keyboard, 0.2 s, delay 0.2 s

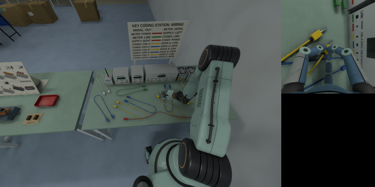R 207 745 497, -47 67 58, 46 -37 81, 6, tips 0 -14 145, 4 2 142, -12 10 146. Base. Head -11 56. Camera 767, 0 83 55, 100 0 0

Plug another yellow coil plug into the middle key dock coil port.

> x6 thumb 0 -1 1 index 2 1 1 middle -1 1 1
